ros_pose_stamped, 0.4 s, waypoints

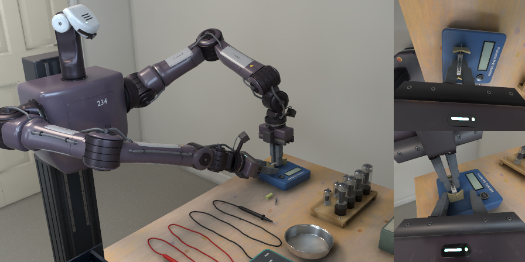R 503 399 45, 34 87 -37, 93 -36 0, 43. L 502 438 55, 8 -1 -100, 99 -12 8, 9. Camera 1239 -656 708, -66 65 -38, 71 70 -3
right_pose: {position: {x: 0.5035, y: 0.3989, z: 0.0454}, orientation: {x: -0.683, y: -0.466, z: -0.465, w: 0.317}}
right_gripper: {position: 0.0430}
left_pose: {position: {x: 0.5023, y: 0.4375, z: 0.0551}, orientation: {x: 0.747, y: 0.663, z: 0.027, w: 0.032}}
left_gripper: {position: 0.0088}

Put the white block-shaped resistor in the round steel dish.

right_pose: {position: {x: 0.5003, y: 0.3959, z: 0.0155}, orientation: {x: -0.698, y: -0.483, z: -0.435, w: 0.301}}
right_gripper: {position: 0.0435}
left_pose: {position: {x: 0.5035, y: 0.4353, z: 0.0507}, orientation: {x: 0.749, y: 0.662, z: 0.023, w: 0.027}}
left_gripper: {position: 0.0238}
